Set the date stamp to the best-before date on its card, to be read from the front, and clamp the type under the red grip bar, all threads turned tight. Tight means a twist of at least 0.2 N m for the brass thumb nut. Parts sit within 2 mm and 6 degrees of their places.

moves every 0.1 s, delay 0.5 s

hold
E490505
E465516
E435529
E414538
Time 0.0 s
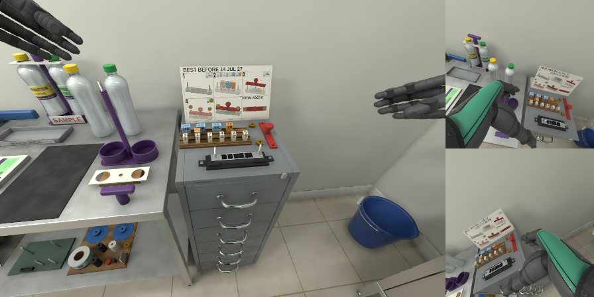C541 R574531315417550523538523589096t515488623i521606624m504606625r487607622l472604602e619570233 L444510319570568520550473418096t515512623i521394624m504394625r487393622l472396602e379527241 E493529

E416538
E440527
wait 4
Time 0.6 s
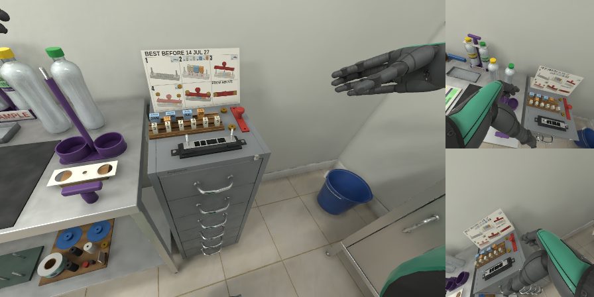C545 R563531329414550510524523594096t515488623i521606624m504606625r487607622l472604602e619570254 L433510313566568531562473427096t515512623i521394624m504394625r487393622l472396602e381527226 E481535

hold
hold
hold
B499500508
B498499524
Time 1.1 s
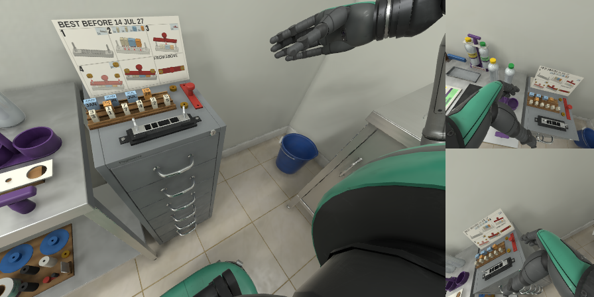C550 R534532343414550489501523597096t515488623i521606624m504606625r487607622l472604602e608571284 L412510296557568546578473444096t515512623i521394624m504394625r487393622l472396602e383528199 E469540

B498498542
B497497555
B496497564
B495497567
B496497565
B497497556
B498498543
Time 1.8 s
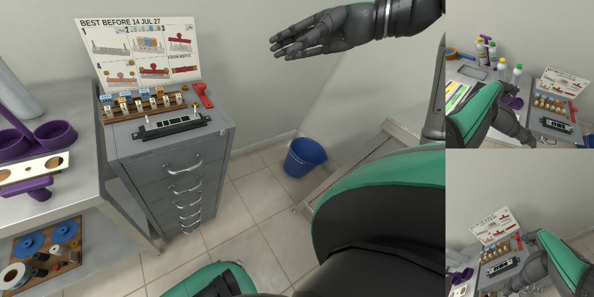C550 R532531343415550487498523597096t515488623i521606624m504606625r487607622l472604602e608571284 L411510293556568547579473446096t515512623i521394624m504394625r487393622l472396602e383528198 E469540

B498499525
hold
hold
hold
hold
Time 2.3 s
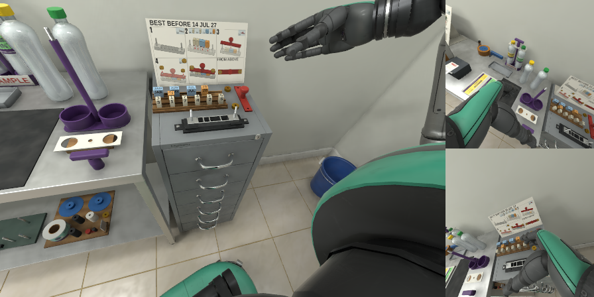C549 R529528346415550488499523597096t515488623i521606624m504606625r487607622l472604602e604567288 L407507298556568547579473445096t515512623i521394624m504394625r487393622l472396602e379524203 E469540

hold
Ri499500500m500493500r500499500
Ri497500500m500467494r500480501l501492504
Ri495500500m501445473r501448487l503463506
Ri495500500m502450457r502438457l507439486
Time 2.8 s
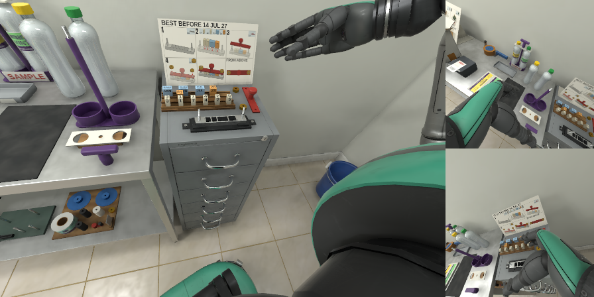C550 R531529342415550487498523597096t515488623i521606624m504606625r487607622l472604602e606568285 L411507292556568547579473446096t515512623i521394624m504394625r487393622l472396602e383525195 E469540

Rm502473461r502459447l506447460
Rl504474456
Rm501497492r501499488l500497474
Rm500500495r500500498l500500492
Rm500500496r500500498l501500498
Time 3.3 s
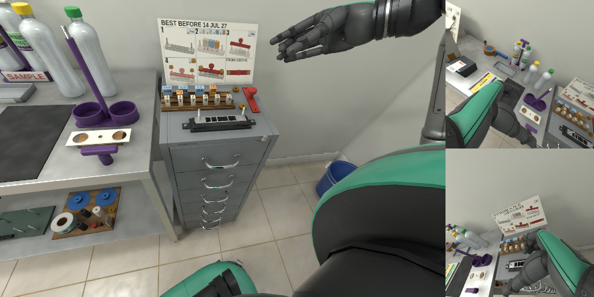C550 R531529342415550487498523597079t515488623i517605624m504559609r488567616l474578609e606568285 L411507292556568547579473446096t515512623i521394624m504394625r487393622l472396602e383525195 E469540

Rr500500496l501500496
Rr500500498l500501497
Rr500500498l500500498
Rl500500499
hold
hold
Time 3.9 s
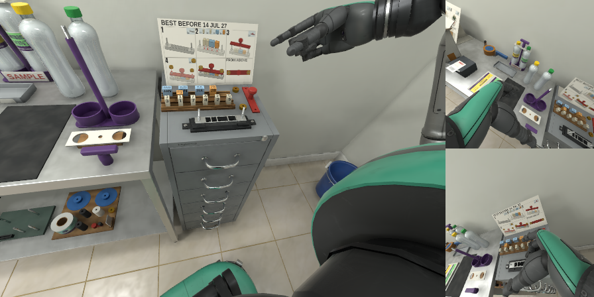C550 R531529342415550487498523597071t515488623i515605624m506544575r490540569l479538563e606568285 L411507292556568547579473446096t515512623i521394624m504394625r487393622l472396602e383525195 E469540

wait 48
R493503507500498493500t500505502i500489502
R485507516500496485500t500511502i500483502
R475513527501494476500t500511501i500485501
R468517534501493471500t500512500i500489500
R467519536502492470500t500510500i500489500
R469519535503493472500t500511500i500489500
R469520535503493472500t500511500i500489500e464405523
